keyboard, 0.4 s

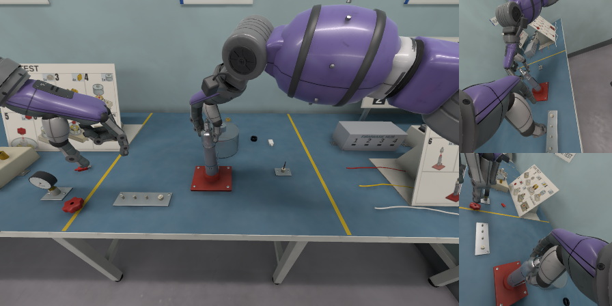R -54 245 368, 1 100 0, -72 0 70, 29, tips 15 21 124, 24 66 125, 6 65 125, -10 43 56. L -235 214 248, -1 100 0, -87 0 -49, 32, tips 15 -14 124, 15 -79 126, 6 -44 74, -10 -40 65. Base. Head 0 40. Camera 417, 0 64 77, 100 0 0

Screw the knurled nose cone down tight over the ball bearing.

R> d1 e13 x15 thumb 0 4 -1 index 0 -2 0 middle 0 -1 0
